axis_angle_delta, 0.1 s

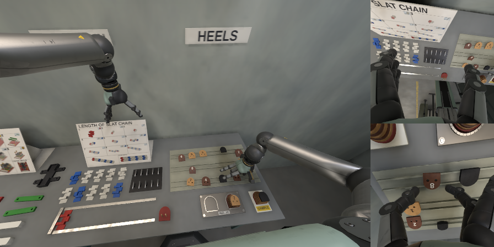R 412 -376 861, 1 2 -100, 8 100 2, 51, tips 0 -35 145, 23 103 129, 0 34 146, -23 102 129. L 640 220 1197, 0 0 -100, 0 -100 0, 126, tips 0 76 145, 23 -74 147, 0 -74 147, -23 -74 147. Base. Camera 137 -13 1594, 71 -10 -69, -14 -99 0

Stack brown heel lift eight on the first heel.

right position: 0.1 0.0 -1.6; rotation: -0.63 0.26 0.73 0.7; gripper: 5.2; thumb: 0.0 0.0 0.0; index: 0.0 -0.1 0.1; middle: 0.0 0.1 0.0; ring: 0.0 0.0 0.0
left position: 0.0 0.0 0.0; rotation: -0.66 -0.75 -0.04 0.1
base: 0.0 0.0 0.0
